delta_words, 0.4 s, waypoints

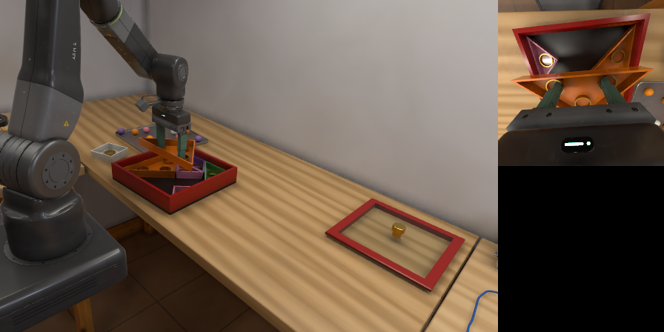R -184 425 937, 0 100 0, -77 -1 64, 77. Base. Camera 538, 4 44 90, 100 -9 0

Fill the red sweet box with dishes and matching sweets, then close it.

R left 47 down 21 near 48 tipaway 0 close 2 B500500500
